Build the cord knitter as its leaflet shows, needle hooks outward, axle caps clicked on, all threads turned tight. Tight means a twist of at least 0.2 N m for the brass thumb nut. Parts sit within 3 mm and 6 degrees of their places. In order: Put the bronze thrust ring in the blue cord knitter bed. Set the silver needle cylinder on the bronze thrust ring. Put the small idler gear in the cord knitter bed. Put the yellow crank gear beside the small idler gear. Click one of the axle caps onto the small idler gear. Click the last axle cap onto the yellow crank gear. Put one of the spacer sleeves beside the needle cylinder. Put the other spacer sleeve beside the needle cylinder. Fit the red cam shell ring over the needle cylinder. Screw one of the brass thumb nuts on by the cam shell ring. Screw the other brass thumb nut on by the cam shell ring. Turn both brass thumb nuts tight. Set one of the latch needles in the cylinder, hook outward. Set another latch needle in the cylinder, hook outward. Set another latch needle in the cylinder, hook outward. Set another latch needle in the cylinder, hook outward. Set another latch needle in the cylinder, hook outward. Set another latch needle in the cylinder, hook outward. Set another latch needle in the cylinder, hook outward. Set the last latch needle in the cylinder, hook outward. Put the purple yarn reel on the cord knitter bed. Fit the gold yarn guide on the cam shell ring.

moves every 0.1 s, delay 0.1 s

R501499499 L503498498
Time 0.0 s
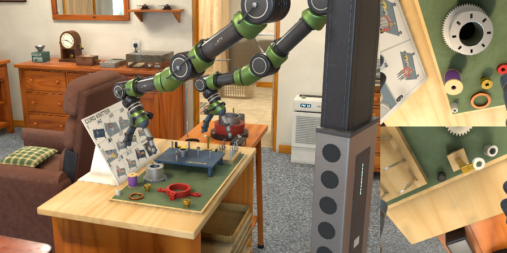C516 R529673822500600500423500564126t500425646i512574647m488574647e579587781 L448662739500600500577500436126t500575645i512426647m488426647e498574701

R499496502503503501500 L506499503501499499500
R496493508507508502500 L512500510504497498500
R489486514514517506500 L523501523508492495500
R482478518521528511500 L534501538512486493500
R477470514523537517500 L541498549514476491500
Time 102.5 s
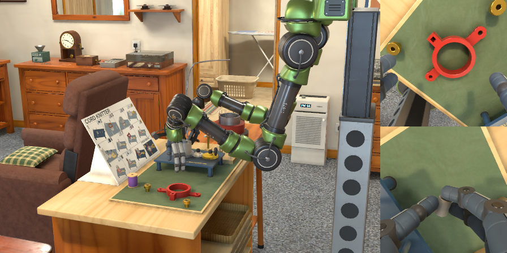C516 R496678811482597518563498578006t500486645i512506645m488512647e597646788 L484662693500600500466500594106t500562646i512439647m488440647e565648674

R498488510515463518500
R498488510515464519500
R498488511514464520500
R497488511514464521500
R497487512514465522500
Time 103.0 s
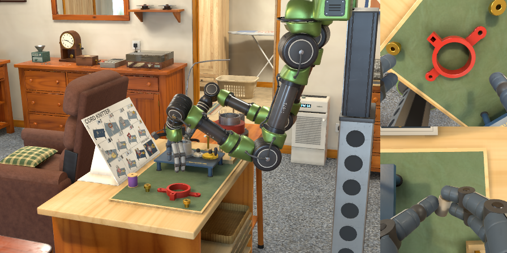C516 R494674815453586520524491597006t500486645i512506645m488512647e601647788 L484662693500600500466500594106t500562646i512439647m488440647e565648674

R497488512513465524500
R497488513512466525500m500493497
R497488513512466526500
R496488514511467527500
R496489514509467528500
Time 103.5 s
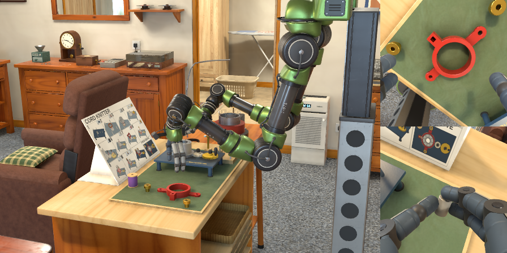C516 R492669820421562502481473594006t500486645i512506645m488512647e604648792 L484662693500600500466500594106t500562646i512439647m488440647e565648674

R495493515506467529500
R495499515503468528500
R495514514496471524500
R495530513491476517500
R497544509489484509500
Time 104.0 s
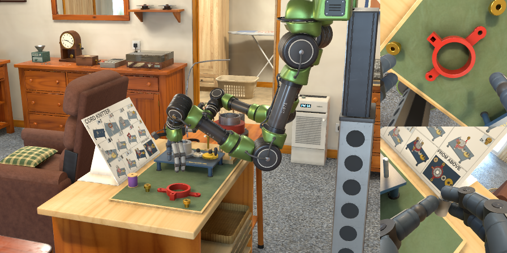C516 R489669824411531468456457579006t500486645i512506645m488512647e596643803 L484662693500600500466500594106t500562646i512439647m488440647e565648674

R499550505491491503500
R501547501494496499500
R502540499
R502529498
R502521498
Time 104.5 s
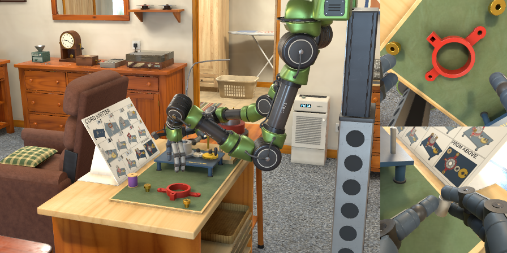C516 R488686826414523455449463578006t500486645i512506645m488512647e588636811 L484662693500600500466500594106t500562646i512439647m488440647e565648674

R501514499
R501509499t500502499m500495498
R501505499t500501500m500498500
Rt500499500i500501500m500501500
Rt500498500i500503500m500502500
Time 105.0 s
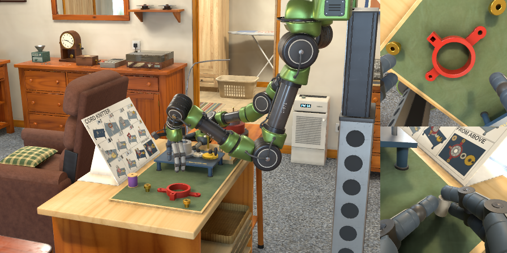C516 R488691826414524455449464578007t500485645i512506645m488512648e586635813 L484662693500600500466500594106t500562646i512439647m488440647e565648674

Rt500497500i500504500m500503499
Rt500496500i500505500m500504500
Rt500493500i500512501m500508500
Rt500496500
Ri500508501
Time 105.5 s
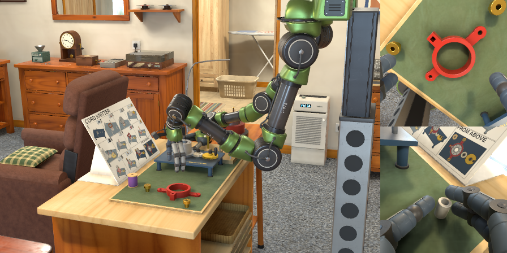C516 R488691826414524455449464578017t500480645i512512646m488517647e586635813 L484662693500600500466500594106t500562646i512439647m488440647e565648674

Ri500504500m500501499
R502499500i500502500
R508497503
R516495507
R522493510
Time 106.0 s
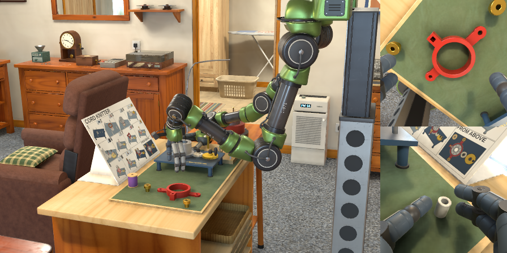C516 R489691826414524455449464578025t500478645i512520646m488521646e587635813 L483662693500600500466500594106t500562646i512439647m488440647e565648674

R524493511
R518494509
hold
hold
hold
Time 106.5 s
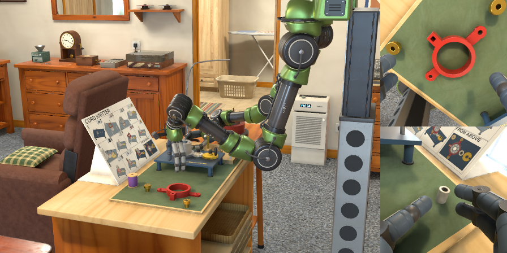C516 R496689830414524455449464578025t500478645i512521646m488521646e592638812 L484662693500600500466500594106t500562646i512439647m488440647e565648674

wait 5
R501499499
hold
hold
R501498499
R501495499e499496500 L501496499e499496500
R501489499e499490500 L501490499e499490500
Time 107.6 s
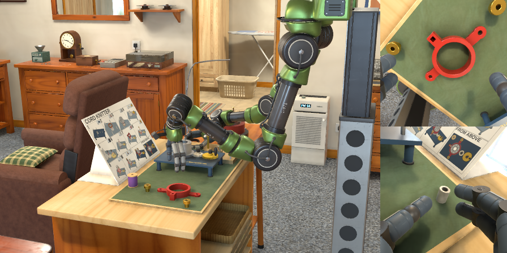C516 R496689830414524455449464578025t500478645i512521646m488521646e592638811 L484662693500600500466500594106t500562646i512439647m488440647e565648674

R501481499e499481501 L501481499e499482500
R501473499e500475500 L501473500e498475500
R501465499e501473499 L501465500e496471500
R501465500e500472499 L501466500e496470500
R501467500e500471500 L501467499e497471500
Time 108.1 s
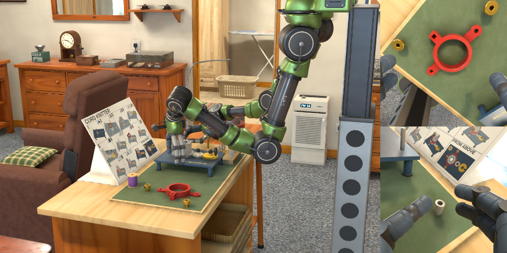C516 R496679829414524455449464578025t500478645i512521646m488521646e593630811 L484652693500600500466500594106t500562646i512439647m488440647e564640674

R501470500e499471501 L501470499e498471500
R500470500e499471501 L501471499e498471500
R500472499e499471501 L501472500e499472500
R501472499e499471501 L501473500e499472500
R501471499e499471501 L501472500e499471500
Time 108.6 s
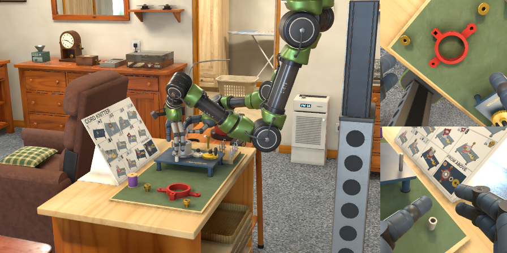C516 R496668830414524455449464578025t500478645i512521646m488521646e593619811 L484641693500600500466500594106t500562646i512439647m488440647e564629674

R501470499e499471501 L501471499e499471500
R501471500e499470501 L501472499e499471500
R501472499e498470501 L501472499e499471500
R501474499e498469502 L501474499e501471500
R501478499e496469503 L501479499e502473500
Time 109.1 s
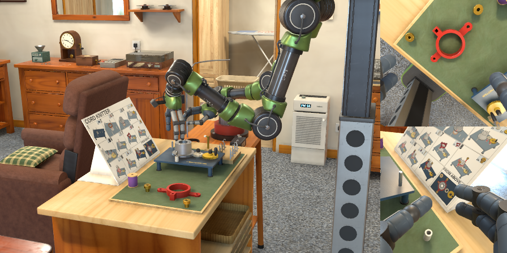C516 R496658830414524455449464578025t500478645i512521646m488521646e593611811 L484632693500600500466500594106t500562646i512439647m488440647e564620674

Re497478503 L501486499e502481500
hold
hold
R501498500
hold
hold
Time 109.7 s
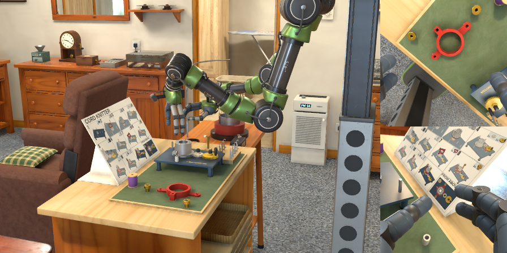C516 R496654830414524455449464578025t500478645i512521646m488521646e592603811 L483627693500600500466500594106t500562646i512439647m488440647e565614674

hold
R499503497504508493500t500499500i500501500m500501500
R497507495507517485500
R494514492507530472500i500501500
R492517491504541463500
R490520490497549458500
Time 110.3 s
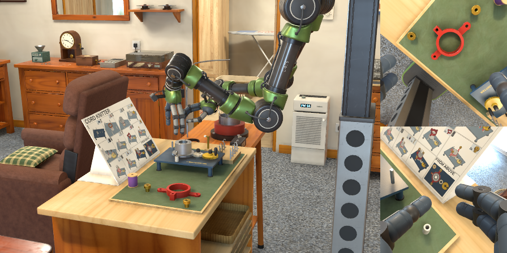C516 R494658829413542473458467585027t500477645i512521646m488521646e597608805 L483627693500600500466500594106t500562646i512439647m488440647e565614674

R489521491491555458500
R489522492486558460500
R489523493482560463500
R488522493479561466500
R488522494477562468500
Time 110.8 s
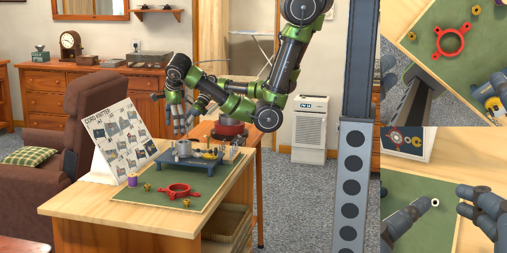C516 R490667827447583517515489598027t500477645i512522646m488521646e599611793 L483627693500600500466500594106t500562646i512439647m488440647e565613674

R489521494475562470500
R489521495475561472500
R491522495479551476500
R494522497484538480500
R497516498490522487500
